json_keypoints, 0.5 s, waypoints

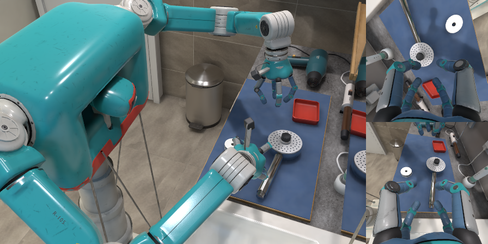R 468 49 161, 7 80 -59, 77 -42 -48, 52, tips 0 -36 123, 29 0 122, 0 29 122, -29 0 122. L 480 276 178, 17 -16 -97, -94 -31 -12, 45, tips 0 33 122, 25 0 121, 0 -25 121, -25 0 121. Base. Camera 544 -600 832, -28 70 -66, 93 36 -2
{"right": {"points": [459.1, -47.2, 232.5, 440.2, 64.2, 178.4, 495.6, 33.9, 144.3], "thumb": [0.0, -35.7, 122.6], "index": [29.4, 0.0, 122.0], "middle": [0.0, 29.4, 122.0], "ring": [-29.4, 0.0, 122.0]}, "left": {"points": [459.4, 295.3, 295.1, 449.4, 266.4, 174.6, 510.7, 286.4, 182.2], "thumb": [0.0, 33.3, 121.9], "index": [25.0, 0.0, 121.2], "middle": [0.0, -25.0, 121.2], "ring": [-25.0, 0.0, 121.2]}, "base": [0.0, 0.0, 0.000]}

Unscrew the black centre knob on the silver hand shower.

{"right": {"points": [495.3, -11.8, 202.9, 479.5, 100.4, 147.8, 530.3, 60.2, 105.6], "thumb": [0.0, -35.7, 123.4], "index": [35.6, 0.0, 123.6], "middle": [0.0, 35.6, 123.6], "ring": [-35.6, 0.0, 123.6]}, "left": {"points": [525.1, 256.6, 271.2, 491.7, 246.7, 151.0, 560.0, 265.6, 151.4], "thumb": [0.0, 32.2, 123.4], "index": [32.0, 0.0, 123.2], "middle": [0.0, -32.0, 123.2], "ring": [-32.0, 0.0, 123.2]}}
